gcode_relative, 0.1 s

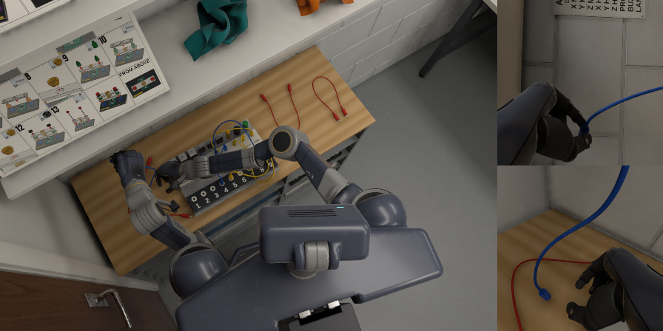R 450 295 64, -27 41 -87, 83 55 0, 11, tips 15 28 124, 15 66 125, 6 43 74, -10 40 66, -22 39 60. L 454 362 377, 54 60 -59, -84 46 -30, 2, tips 14 -34 124, 16 -57 125, 6 -45 63, -10 -43 56, -22 -42 51. Base. Camera -8 133 1444, 31 -10 -95, -30 -96 1

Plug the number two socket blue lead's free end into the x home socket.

T1 G91 G1 X-1.6 Y4.9 Z-1.1 A0.2 B-0.5 C2.4 S11.1
T2 G91 G1 X0.0 Y-0.3 Z0.1 A0.0 B0.0 C0.0 S0.3
